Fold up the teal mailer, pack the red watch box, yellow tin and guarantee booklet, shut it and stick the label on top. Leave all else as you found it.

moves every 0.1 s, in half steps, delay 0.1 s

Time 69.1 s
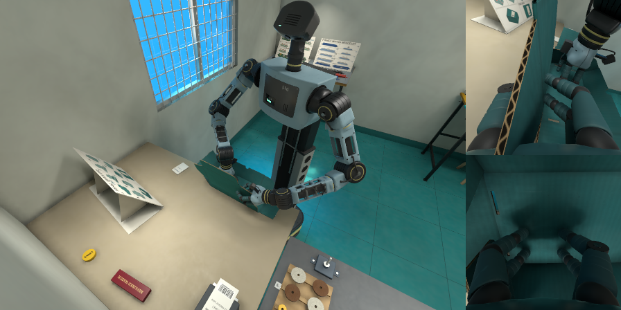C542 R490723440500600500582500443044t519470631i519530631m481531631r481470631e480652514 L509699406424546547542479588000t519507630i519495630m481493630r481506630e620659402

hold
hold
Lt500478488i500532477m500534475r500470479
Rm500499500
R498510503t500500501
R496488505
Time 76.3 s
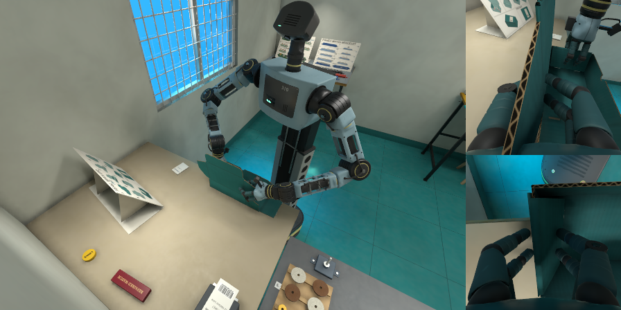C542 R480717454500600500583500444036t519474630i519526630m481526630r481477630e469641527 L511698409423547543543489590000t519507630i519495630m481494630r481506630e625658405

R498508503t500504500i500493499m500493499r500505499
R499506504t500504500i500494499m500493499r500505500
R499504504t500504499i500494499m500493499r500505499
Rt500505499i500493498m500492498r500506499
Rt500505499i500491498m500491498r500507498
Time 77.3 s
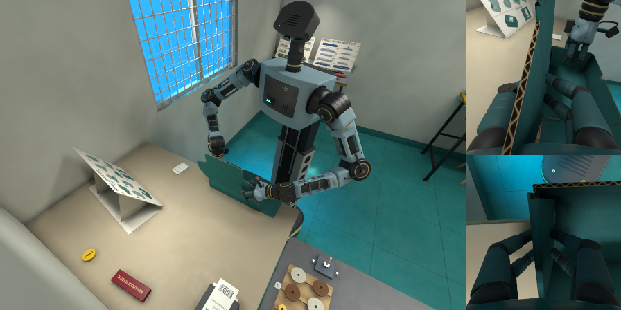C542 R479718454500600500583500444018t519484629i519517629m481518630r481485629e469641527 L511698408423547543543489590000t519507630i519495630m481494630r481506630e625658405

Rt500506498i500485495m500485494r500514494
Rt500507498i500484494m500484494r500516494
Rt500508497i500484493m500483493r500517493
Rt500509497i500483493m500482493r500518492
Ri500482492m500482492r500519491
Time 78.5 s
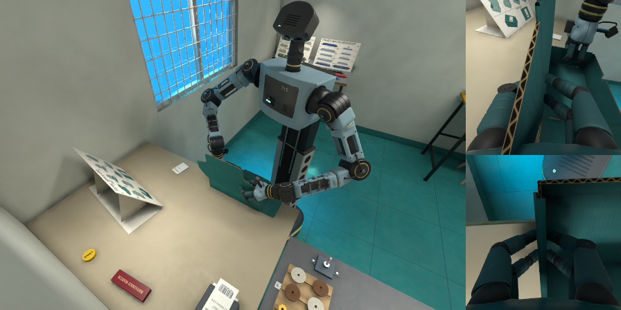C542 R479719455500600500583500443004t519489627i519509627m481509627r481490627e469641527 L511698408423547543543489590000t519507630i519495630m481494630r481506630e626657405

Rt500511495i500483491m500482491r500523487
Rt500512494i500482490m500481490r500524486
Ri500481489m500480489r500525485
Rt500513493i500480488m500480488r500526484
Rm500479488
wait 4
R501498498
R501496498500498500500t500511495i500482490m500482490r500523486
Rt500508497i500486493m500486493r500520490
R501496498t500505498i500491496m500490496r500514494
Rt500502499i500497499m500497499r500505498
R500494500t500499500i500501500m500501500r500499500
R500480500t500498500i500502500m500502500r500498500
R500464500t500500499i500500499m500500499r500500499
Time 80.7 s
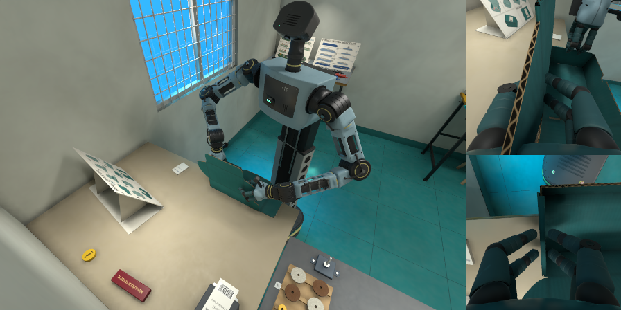C542 R478707455500600500581500441018t519482628i519516628m481516628r481483629e467637529 L511698408423547543543489590000t519507630i519495630m481494630r481506630e626657405

R495488506500588500500t500494502i500508502m500508502r500493502
R492494507500598500500t500496501r500495501e507508508 Lt500481491i500531478m500536469r500469477
R493496505500602500500t500496500i500505500m500505500r500495500
R492496507500602500500i500503500m500503500
R495496506500602500500t500497500i500503500m500503500r500497500
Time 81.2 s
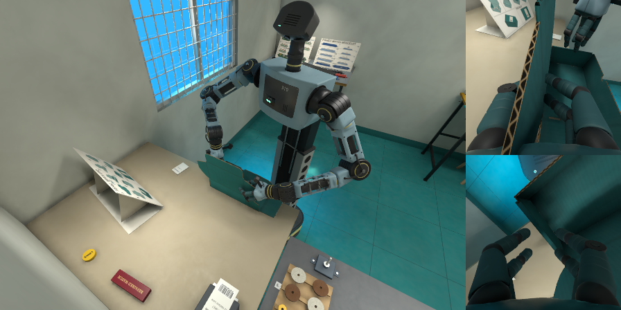C542 R477703456500600500529500404038t519473631i519527631m481527631r481473631e468639531 L511698408423547543543489590000t519508630i519495630m481494630r481506630e625657405

R493494505500600500500
R493496505500594500500t500498500i500502500m500502500r500498500
R495500506500578500500
R496504505500558500500
R499514504500534500500m500501500
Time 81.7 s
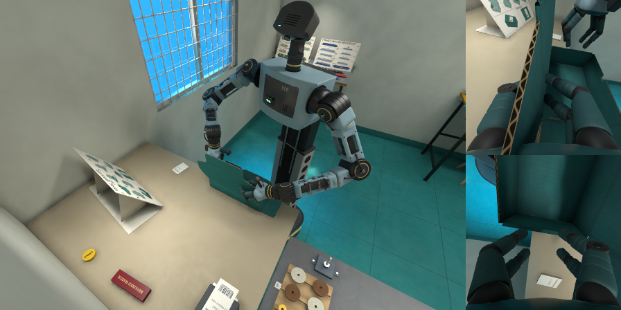C542 R475703457500600500458500409045t519469631i519530631m481530631r481470631e471642533 L511698408423547543543489590000t519508630i519495630m481494630r481506630e625657405

R499522502
R502530501
R502530501
R500526503
R500522503i500501501
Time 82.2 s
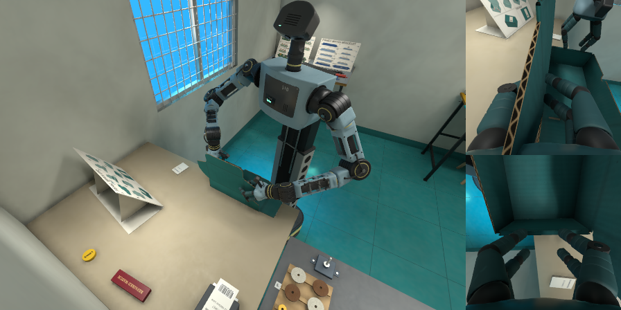C542 R475706457500600500444500417045t519469630i519530630m481531631r481469631e472644533 L511698409423547543543489590000t519508630i519495630m481494630r481506630e625657405

R500510503
R499496502
R499482502t500500502i500501502
R499472502
R500474503t500500501
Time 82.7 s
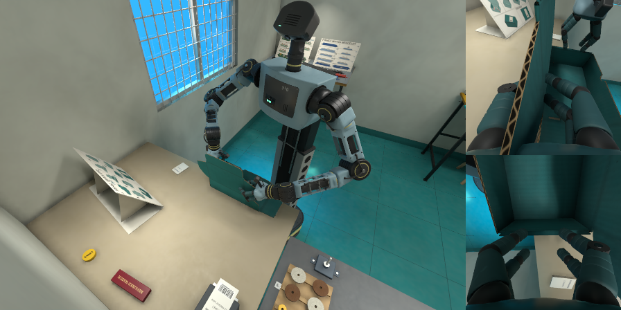C542 R475705457501600500444500417046t519469631i519531631m481531631r481469631e472644533 L511698409423547543543489590000t519507630i519495630m481494630r481506630e625657405

Rt500500499i500500499
hold
hold
hold
R501488496502498501500 L503504502
R500478490503496500500 L503500502t500486494i500524485m500529478r500475484
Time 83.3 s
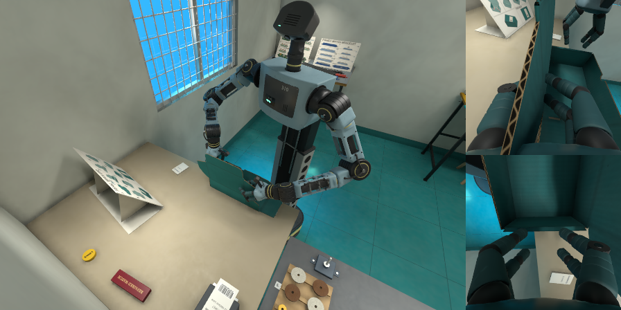C542 R475702457500600500445500417046t519469631i519531631m481531631r481469631e471643533 L511698409423547543543489590000t519508630i519495630m481494630r481506630e625657405

R500478490 Lt500495498i500509496m500511494r500491496
L502500501t500501500i500499500m500499500r500501500
Lt500503500i500497500m500497500r500503500
Lt500505500i500496500m500496500r500505500
L500500503498500499500t500508500i500491500m500492500r500508500
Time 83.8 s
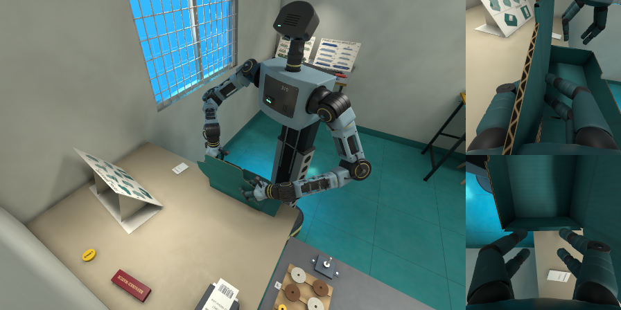C542 R475699455500600501446501416046t519469631i519531631m481531631r481469631e471643531 L511698409423547543543488590001t519509630i519492631m481491631r481509631e626657405

Lt500506500r500506500
hold
L503498500t500503500i500495500m500496500r500504500
L508496496500498503500t500502500
L513492493499498504500t500504500i500495500m500495500r500505500
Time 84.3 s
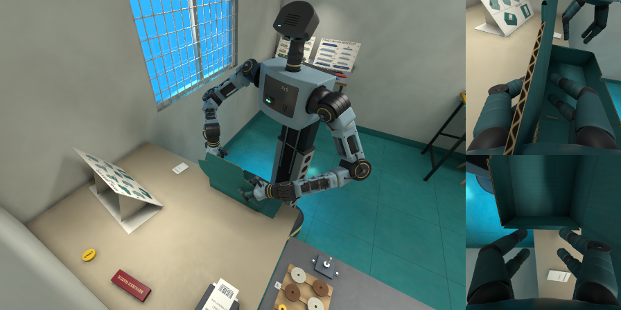C542 R475699455500600501446501416046t519469631i519531631m481531631r481469631e471643531 L511698409423548543543489590018t519517630i519483631m481483631r481516631e626657405

L517490488501498506500t500503500
L518490487499498507500t500505500i500495500m500495500r500505500
L518490487499496507500t500503500
L520490488499496507500t500504500i500496500m500496500r500505500
L525486484501496506500t500503501m500497500
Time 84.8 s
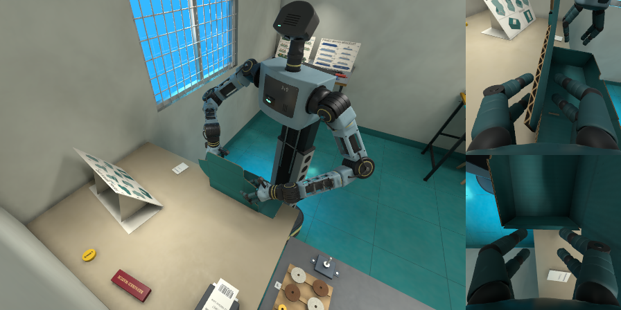C542 R475699455500600501446501416046t519469631i519531631m481531631r481469631e471643531 L514697406421545541542491590030t519523630i519477631m481477631r481522631e629655406

L532482479t500504501i500496500m500496500r500505500
L545476469500500503500
L555470462498500503500t500504500i500496500m500496500r500504500
L564468459
L561468462
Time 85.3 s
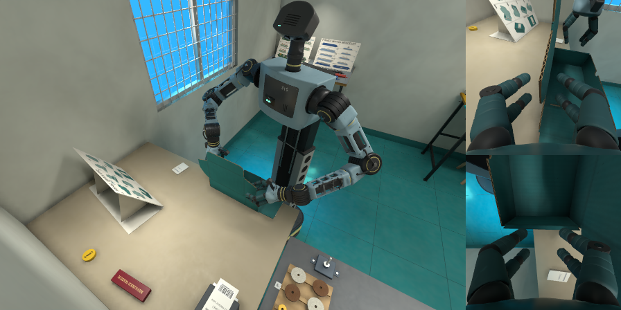C542 R475699455500600501446501416046t519469631i519531631m481531631r481469631e471643531 L522692400419542540540492591040t519528631i519472631m481472631r481528631e636651407

L541478474
Lm500499500
L504496498
hold
hold
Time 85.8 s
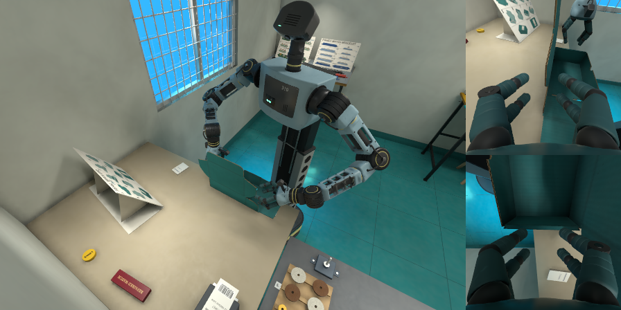C542 R475699455500600501446501416046t519469631i519531631m481531631r481469631e471643531 L530688394418542539540493591043t519530631i519471631m481470631r481530631e641647407

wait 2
R502498504 L503500502
L503500502
hold
L502498504
hold
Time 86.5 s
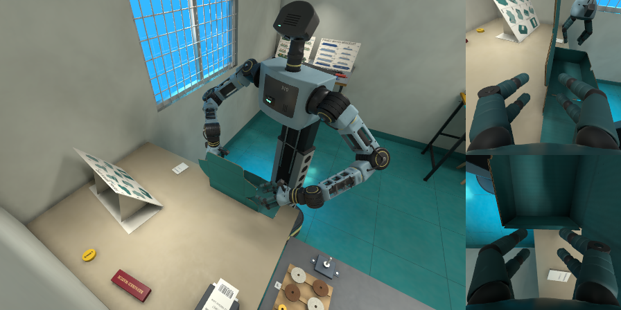C542 R475699456500600501446501416046t519469631i519531631m481531631r481469631e471643531 L530688394418542539540493591043t519530631i519471631m481470631r481530631e641647407

hold
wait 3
B499500500
B495499503
B484498512
R503498505 B469496524
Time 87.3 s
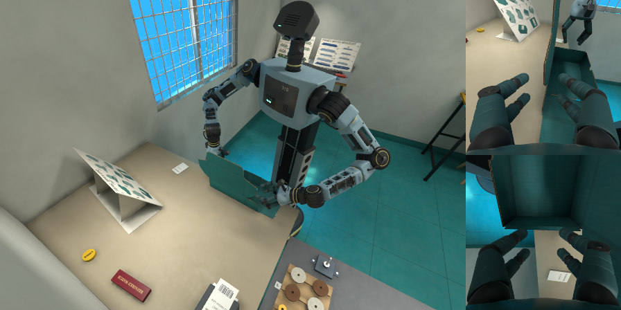C542 R476699456501600502447502415046t519469631i519531631m481531631r481469631e471643532 L532688395418542539540492591043t519530631i519471631m481470631r481530631e642647408

B456495534
B449494538
B450494537
B459495532
B473497522
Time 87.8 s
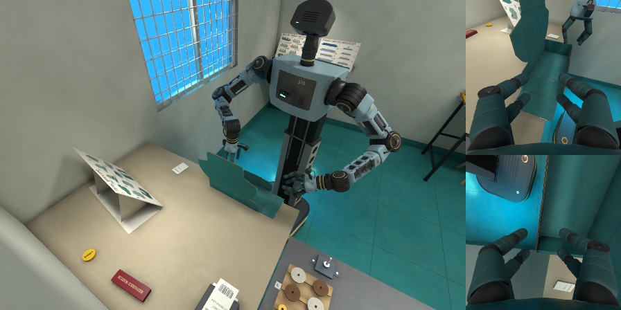C542 R500698462500600501458501409046t519469631i519531631m481531631r481469631e483643535 L563687409414542528528493596043t519530631i519471631m481470631r481530631e668646433

B489499509
hold
hold
hold
hold
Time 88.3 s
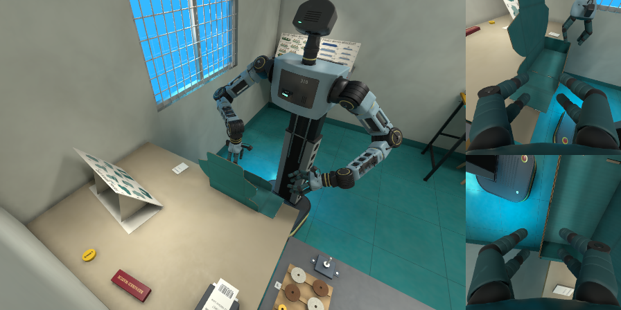C542 R502699461500600502460502408046t519469631i519531631m481531631r481469631e486643536 L567688410413542526525492597043t519530631i519471631m481470631r481530631e675647441

L507496507
hold
hold
hold
hold
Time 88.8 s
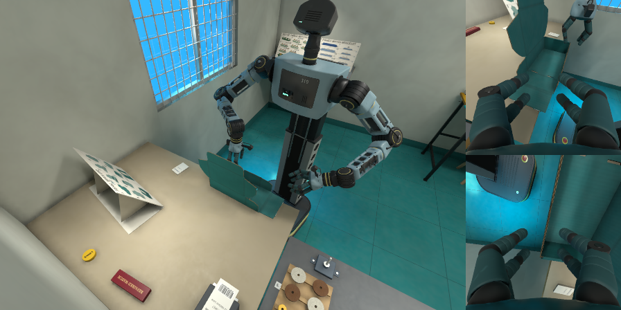C542 R503699462500600502460501408046t519469631i519531631m481531631r481469631e486643536 L567688411413542526525493597043t519530631i519471631m481470631r481530631e675647441

hold
hold
R493502490500478500500t500501500i500499500m500499500 L493500495479510500500
R485506478500454500500t500501500i500500501 L482502486456520499500i500499500m500499500
R478508466499432499500t500504499i500494499m500494499r500506499 L473502479436532498500
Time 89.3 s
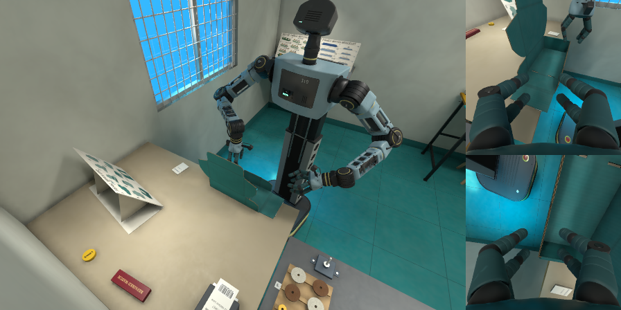C542 R503699461500600501467501406046t519469631i519531631m481531631r481469631e486642536 L567688410414544526528499596044t519530631i519471631m481470631r481530631e674647441

R472508460499422499500t500502500i500497500m500498500r500503500 L467502476428538498500t500501500r500501500
R472508458499416499500t500504500i500493499m500493499r500507499 L467502476425542498500
R474508459497414500500t500499500i500500501m500500501r500500501 L469504477425546498500i500499500
R474508459497414500500t500503499i500495499m500495499r500505499 L469502477425548498500
R474508459497414500500t500500501i500500501m500500501r500500501 L467502476427550496500m500499500r500501500
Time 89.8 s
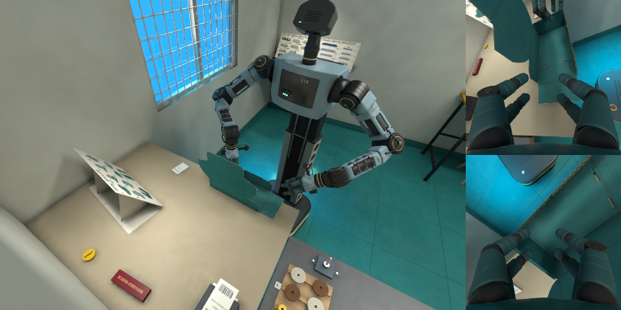C542 R497701452500600501527501404038t519472631i519526631m481526631r481474631e485640528 L560690405422558523555546570045t519531631i519470631m481470631r481530631e670647430

R472514458497414500500t500504500i500495499m500495499r500505499 L467502476429552497500
R472524460499416501500t500502501i500499501m500500501r500500501 L469504474431554495500
R476550465499430501500t500504499i500494499m500494499r500506499 L469504474432558494500
R483574475499446501500t500501500i500501500m500501500r500499500 L467502476434560493500t500501500i500499500m500499500r500501500
R491588487499468501500 L467502476438562491500
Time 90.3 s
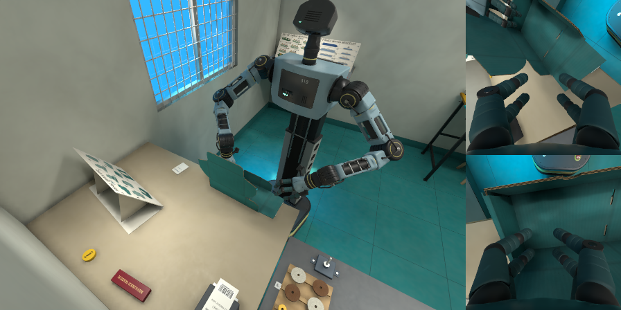C542 R491708443500600501577500437029t519477631i519522631m481522631r481478631e486637519 L552691399433572519574567509046t519531631i519469631m481469631r481531631e661646419

R497586497 L466502477439562493500t500501500i500498500
R500570503 L466504477441564491500
R501554504 L466504477444566492500t500501500m500499500r500501500
R501532504 L466502477447570489500
L466504477448570488500
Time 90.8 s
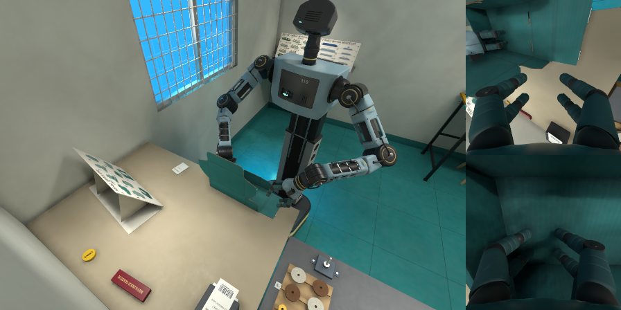C542 R490723441500600500583500445032t519476631i519524631m481524630r481476631e492642514 L545692393445583514565552445048t519532631i519468631m481468631r481532631e649646410

Ri500500501m500501501 L464508476451572488500
Rr500500501 L462512475453574486500t500501500i500499500m500499500r500501500
Rt500502500i500498500m500497500r500503500 L459522475455576486500
Rt500505499i500492498m500492498r500509498 L456534478458574487500t500501500i500498500m500498500r500502500
L453556484467562487500t500501500
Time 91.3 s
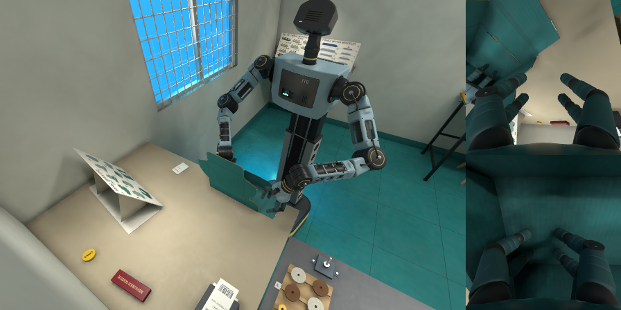C542 R490723441500600500583500445032t519476631i519524630m481523631r481476631e493642513 L537696387460591509523520405050t519533631i519467631m481467631r481533631e634645404

Ri500494499m500494499r500506499 L452574489475546490500
R503512503499500499500t500503500i500498500m500499500r500501500 L459582497486526494500
Rt500501501i500501501m500502501r500498501 L470576506
Ri500503501m500503501r500496501 L495554521497500500500
Rt500500501m500504501 L517530536500492500500
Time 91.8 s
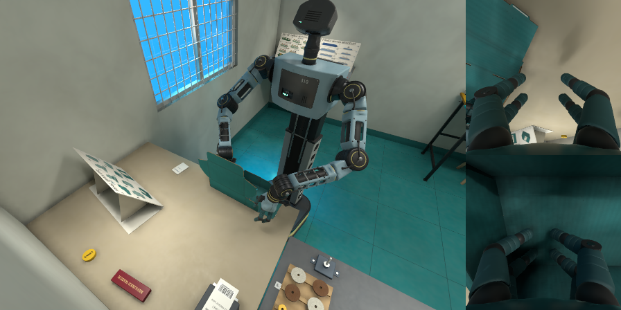C542 R489724442499600500583501445024t519478630i519518629m481517629r481483630e493642513 L529712385468595506497506400052t519534631i519466631m481466631r481534631e619647405

Ri500504501r500496501 L530512551500482500500
Rm500505501r500496501 L531504561501472499500
Rt500499501r500496501 L524502568503466497500
Ri500504501 L514502571502462496500
L501502572503462497500
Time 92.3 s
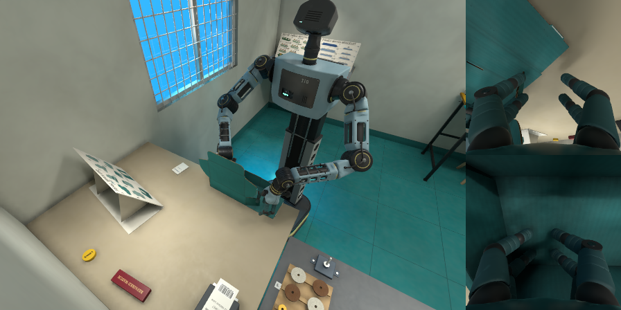C542 R489724442499600500584501445026t519477630i519519629m481519629r481480630e493642513 L534714397468595501515506401052t519534631i519466631m481467631r481534631e626650408

Rr500497501 L491500573504460496500m500498501
Rm500503501 L477500570504460496500
L466502563504460496500m500497501
L455502554503458497500
L445502544503458497500
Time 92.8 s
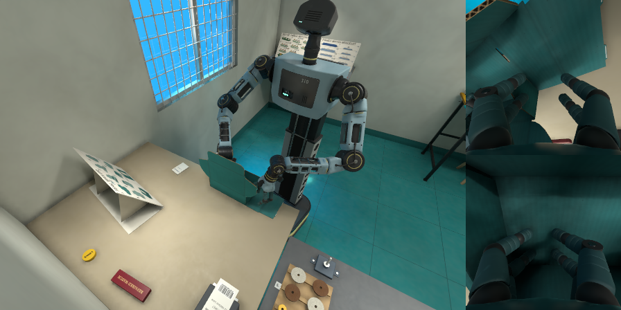C542 R489724441499600500584501445027t519477630i519520630m481520630r481480630e493642513 L531715412472596494544507411052t519534631i519466631m481467631r481534631e623656414

Rr500497501 L438500530503458497500
Rm500503501 L436500515504458499500
L440500503504462499500m500498500
L452498495503468500500
L479484498500486500500m500498499
